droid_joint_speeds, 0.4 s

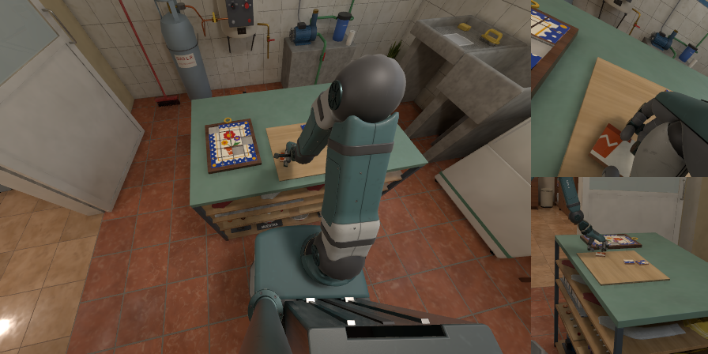R joints -5 27 135 -22 19, 510 69 27, 4 20 -98, 99 -17 0, 22, tips 16 21 109, 16 73 110, 6 43 72. Torso joints 608. Base. Camera 7 172 723, 50 -1 -87, -2 -100 0

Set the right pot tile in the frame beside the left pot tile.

[0.01, 0.01, -0.03, 0.02, -0.01, 0.66, 0.000, 0.000, 0.000, 0.000, 0.000, 0.000, 0.000, 0.000, 0.000, 0.000, 0.000, 0.000, 0.000]
